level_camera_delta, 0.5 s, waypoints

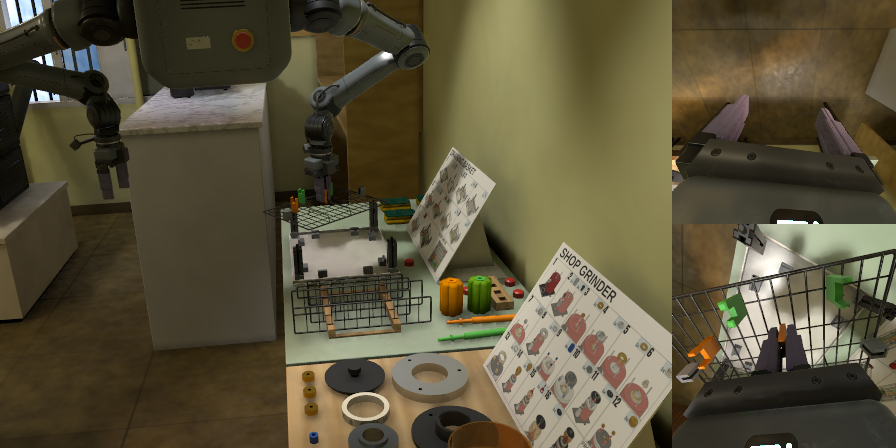R -63 580 1859, 0 100 1, 76 -1 65, 12. L -629 491 1721, 0 100 0, 10 0 100, 94. Base. Camera 742, -2 34 94, 100 4 0

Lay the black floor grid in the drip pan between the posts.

R500500462500425500488 L500500500 B500500500
